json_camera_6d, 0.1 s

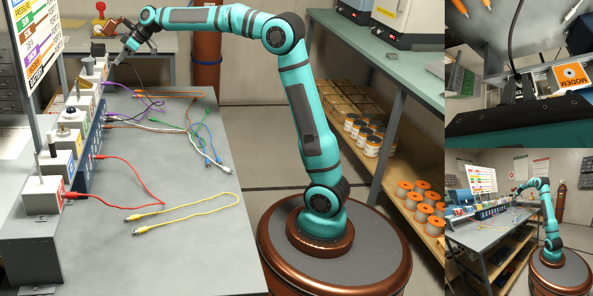R -423 -351 1639, -68 66 30, 11 50 -86, 13. Base. Camera 1521, 4 -86 -51
{"arm": {"position": [-0.423, -0.351, 1.639], "rotation": [0.720, 0.552, 0.422, 0.114, 0.505, -0.856], "gripper": 0.013}, "base": [0.000, 0.000, 0.000]}

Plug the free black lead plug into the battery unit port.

{"arm": {"position": [-0.433, -0.351, 1.638], "rotation": [0.716, 0.554, 0.425, 0.114, 0.507, -0.854], "gripper": 0.000}, "base": [0.000, 0.000, 0.000]}
